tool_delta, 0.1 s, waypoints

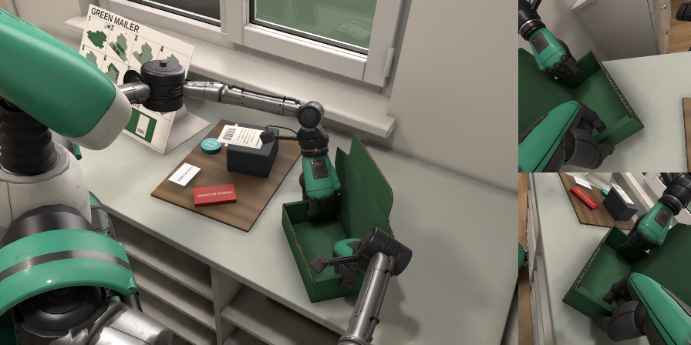R 175 796 573, 3 100 -8, -19 8 98, 0, tips 16 39 124, 18 57 121, 6 45 60, -10 43 56, -22 42 51. L 123 794 779, -3 99 15, -26 -15 95, 0, tips 17 -40 123, 17 -58 122, 6 -46 62, -10 -43 56, -22 -42 51. Base. Camera 1618, 1 66 75, 100 -1 0

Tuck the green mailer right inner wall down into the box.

R500501485501502500500t503528487i501490497m500500505r500500500l501499502 L499503489500502501500t505475488i502515495m500501501r500500500l500500500 B500500501
